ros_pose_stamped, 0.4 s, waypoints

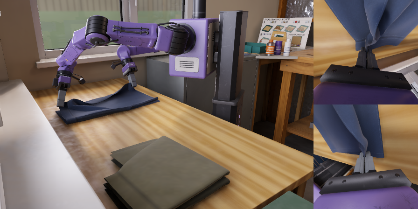R 433 -21 820, -44 25 -86, 74 -44 -50, 6. L 563 410 820, -16 50 -85, -78 46 42, 8. Base. Camera -319 1185 1188, 42 -84 -33, -90 -44 -2
right_pose: {position: {x: 0.4334, y: -0.0212, z: 0.8203}, orientation: {x: -0.838, y: -0.479, z: 0.130, w: 0.227}}
right_gripper: {position: 0.0064}
left_pose: {position: {x: 0.5631, y: 0.4097, z: 0.8204}, orientation: {x: -0.444, y: 0.853, z: 0.269, w: 0.044}}
left_gripper: {position: 0.0076}
base: {forward: 0.0000, left: 0.0000, turn_left: 0.000}

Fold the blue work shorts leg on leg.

right_pose: {position: {x: 0.4397, y: -0.0306, z: 0.8180}, orientation: {x: -0.804, y: -0.461, z: 0.186, w: 0.326}}
right_gripper: {position: 0.0066}
left_pose: {position: {x: 0.5679, y: 0.4157, z: 0.8182}, orientation: {x: -0.417, y: 0.839, z: 0.349, w: -0.009}}
left_gripper: {position: 0.0057}
base: {forward: 0.0002, left: 0.0000, turn_left: 0.001}
